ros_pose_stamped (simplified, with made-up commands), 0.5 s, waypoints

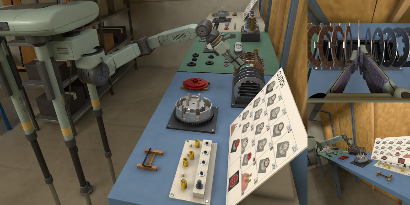R 864 306 146, 70 0 -71, 0 -100 0, 2. Base. Camera 834 -919 605, -29 82 -49, 95 29 -8
pose: {position: {x: 0.8635, y: 0.3059, z: 0.1464}, orientation: {x: -0.925, y: 0.000, z: -0.381, w: 0.002}}
gripper: {position: 0.0024}
base: {forward: 0.0000, left: 0.0000, turn_left: 0.000}

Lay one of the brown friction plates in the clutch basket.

pose: {position: {x: 0.7905, y: 0.3071, z: 0.2042}, orientation: {x: -0.924, y: 0.004, z: -0.382, w: 0.001}}
gripper: {position: 0.0000}
base: {forward: -0.0004, left: 0.0004, turn_left: 0.000}
